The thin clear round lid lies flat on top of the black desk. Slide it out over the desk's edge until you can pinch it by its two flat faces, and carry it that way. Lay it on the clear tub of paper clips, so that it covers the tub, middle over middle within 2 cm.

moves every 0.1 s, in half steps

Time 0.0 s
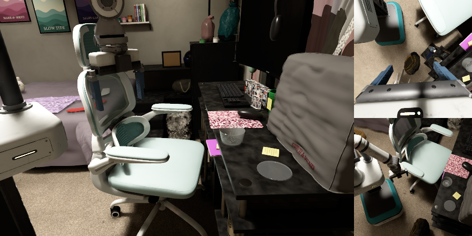C523 R461545384499600500572501569110e401418366

R500500500500500500460
R508502502500502498460
R518504504502502496460
R542510510504506492500
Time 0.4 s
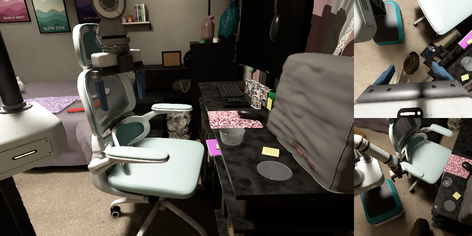C523 R464545384501600501573499569096e402418366

R566516514506510488460
R590526518508512482460
R606530522510514478460
R616532520510516476460
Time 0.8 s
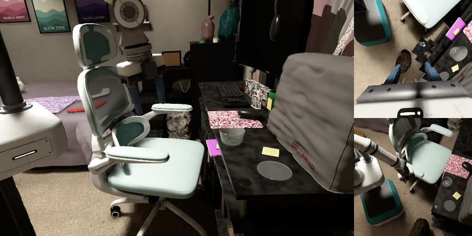C523 R483551388514599506578485561060e413423368

R620534518512518476468
R620536514512520474500
R620536510512520474500
R618536508510520474500
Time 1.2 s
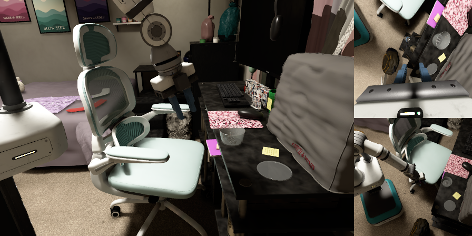C523 R507558391531594511581468548033e427432370

R618538504510520472500
R618540500510520472500
R618542494512520470500
R616542488512522470500
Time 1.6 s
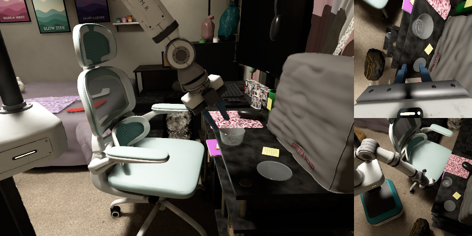C523 R531567391550586511579449534033e441444371

R614542484512522468500
R612536480512524468500
R608534474510524468500
R600532466510524468500
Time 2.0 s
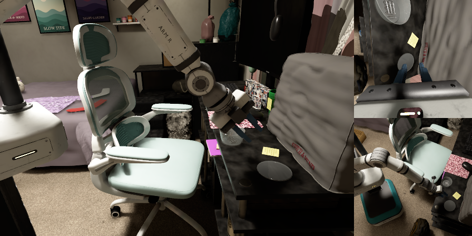C523 R554575386569572508571431516033e453459371

R592538462510524466500
R578544462510522468500
R564554464508518472500
R544548470506514478500
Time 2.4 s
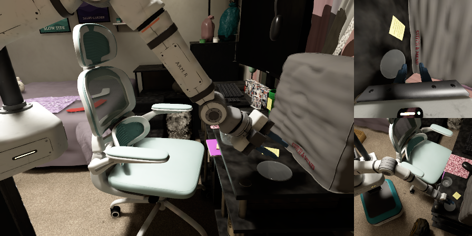C523 R569584379582557501557418502033e462476370

R526536480504510486500
R512518490502506492500
hold
hold
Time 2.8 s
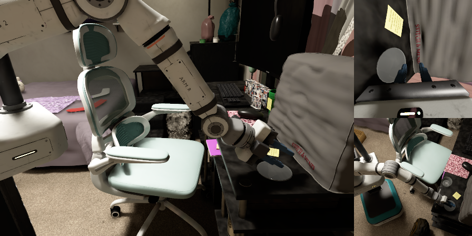C523 R571588377585553499553415499033e465484369

hold
hold
R500504502
R498508504
R496510506
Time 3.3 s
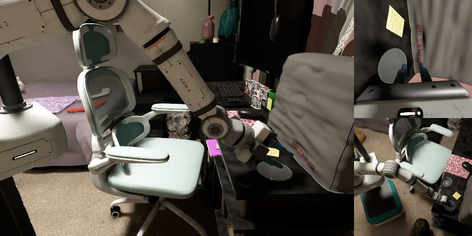C523 R571589377585553499553415499033e465484370

R496510506
R498510506
R498512504
R498512502
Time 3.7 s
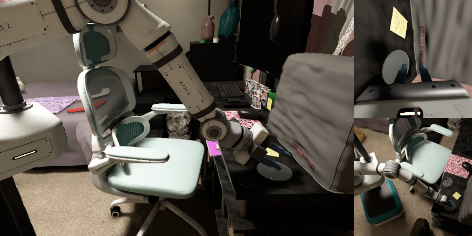C523 R571591378585553499553415499033e465486370

R498512500
R500510500
R500512500
R500516500
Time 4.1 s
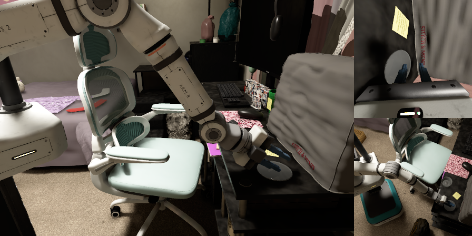C523 R570592378585552499552415499031e466487370

R502500500
hold
hold
hold
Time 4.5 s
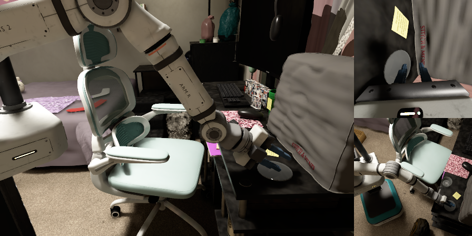C523 R571592378585553499553415499032e466487370

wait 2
R494504502
R486508504
R474508506
R464508508
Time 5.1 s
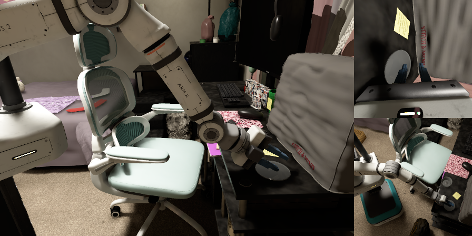C523 R569592379585552499552415499031e465486371

R456508510
R452508512
R448508512
R448508512
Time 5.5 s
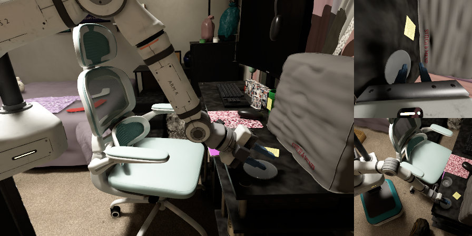C523 R560592381586552499552414499031e464482373

R448508512
R448508512
R448508512
R448508512
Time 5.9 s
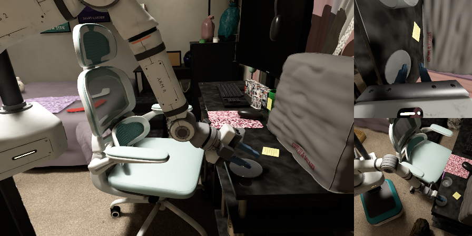C523 R551592383586552499552414499031e462478375

R452508510
R458508510
R468508506
R478508504
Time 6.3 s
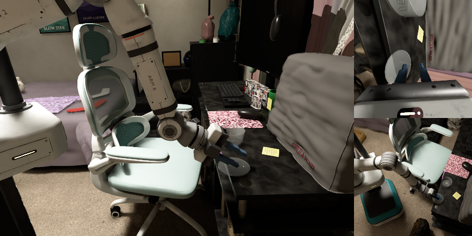C523 R542592385586552499552414499031e460475378

R486508502
hold
hold
hold
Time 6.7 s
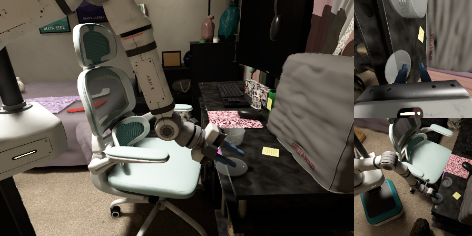C523 R541592385586552499552414499031e460475378

R496500500
R494490500500500502500
R476484502500500490500
R458480504500500476500
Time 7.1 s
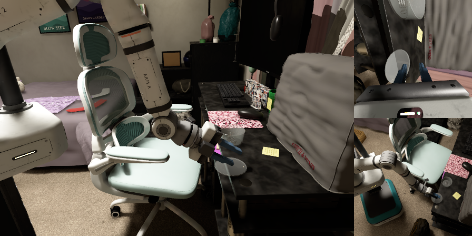C523 R538590385588548499548412499033e459473378

R438488504498500466500
R432496502498500462500
R434514502500500460500
R444528504500500460500
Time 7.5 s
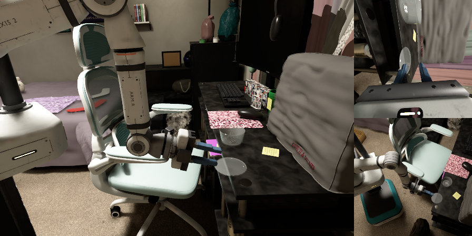C523 R525591386597524498524403499033e461482383

R470542502500500460500
R494544500498500462500
R512532498500500472500
R516514498500500484500
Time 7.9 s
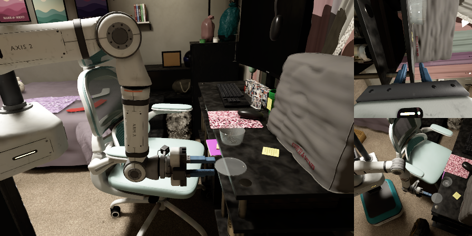C523 R524598386600502498502400500033e465503386

R512502500
R504500500500500498500
hold
hold
R502500500500500500468
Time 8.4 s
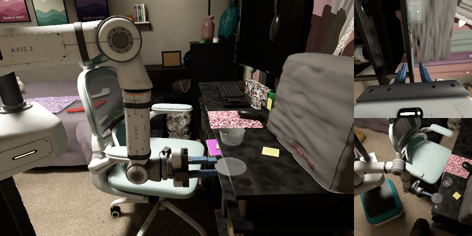C523 R525598386600500498500400500033e465505386

R504500500
R504500500
R502500500
hold
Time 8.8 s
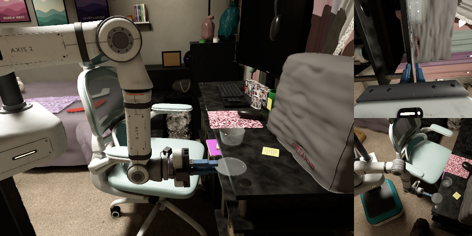C523 R526598386600500498500400500012e465505386

hold
hold
hold
R500490500
R500478502
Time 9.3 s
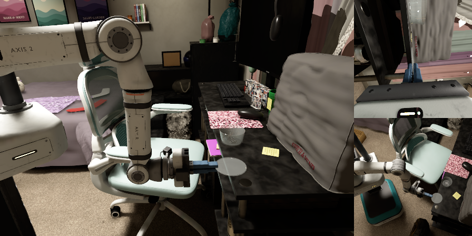C523 R526598386600500498500400500003e465505386

R502456506
R502440514
R508428534
R512432558
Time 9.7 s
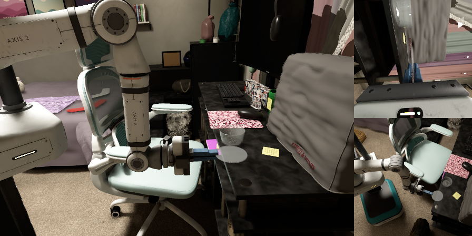C523 R526587389600500499500400500003e463494388

R516454582
R518478596
R520494602
R520498602
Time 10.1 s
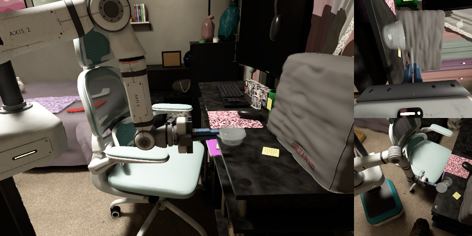C523 R530580407600500498500400500003e457489400

R516506590
R514512574
R510512550
R506510532
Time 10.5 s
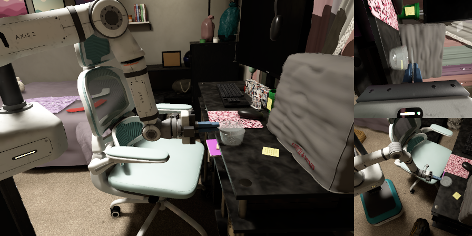C523 R533582423600500498500400500003e453493409

hold
R500502504
hold
hold
R500502500
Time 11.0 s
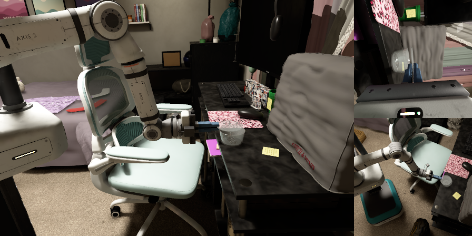C523 R533583425600500498500400500003e452494410

R500506498
R500510498
R500512498
R500512500
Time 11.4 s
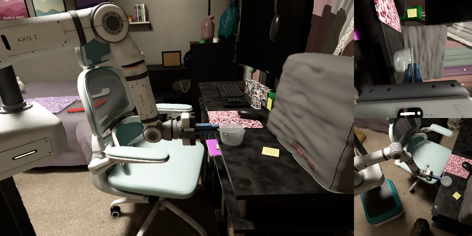C523 R533585425600500498500400500003e453496410

R500512500
R500510500
R500506500
R500500500
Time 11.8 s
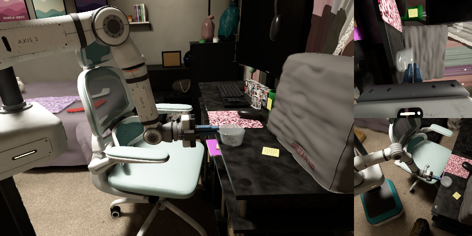C523 R533586425600499498499400500003e453498411

hold
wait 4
R500500500500500500519
hold
hold
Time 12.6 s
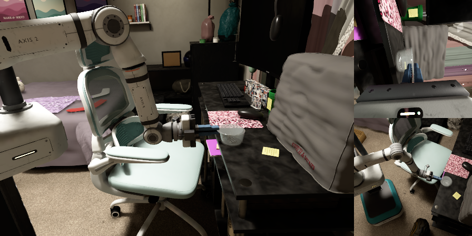C523 R533586425600500498500400500010e453498411

hold
hold
hold
R498498500
R492498500
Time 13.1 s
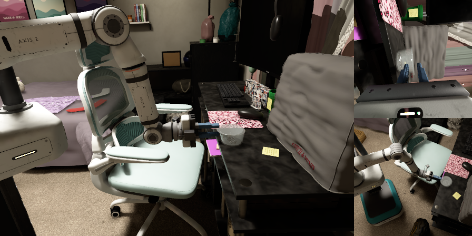C523 R533586425600500498500400500022e453498411

R484500500
R470500500
R456496500
R442484502
